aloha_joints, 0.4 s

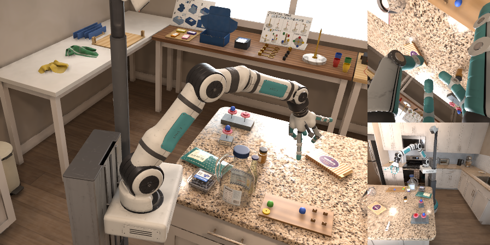R joints -38 31 81 -2 41 -102, 635 438 339, 37 26 -89, -75 65 -12, 38, tips 0 -27 146, 106 -34 136, 16 22 146, -16 22 147, -112 -37 130. Torso joints 845. Base. Camera 324 -954 1204, -12 84 -52, 99 17 4
[-0.657, 0.546, 1.406, -0.032, 0.719, -1.780, 0.24, 0.000, -0.027, 0.146, 0.106, -0.034, 0.136, 0.016, 0.022, 0.146, -0.016, 0.022, 0.147, -0.112, -0.037, 0.130, 0.845, 0.000, 0.000, 0.000]

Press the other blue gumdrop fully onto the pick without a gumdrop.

[-0.602, 0.708, 1.347, -0.032, 0.698, -1.401, 0.24, 0.000, -0.027, 0.147, 0.110, -0.036, 0.131, 0.017, 0.023, 0.147, -0.016, 0.022, 0.147, -0.113, -0.036, 0.128, 0.845, 0.000, 0.000, 0.000]
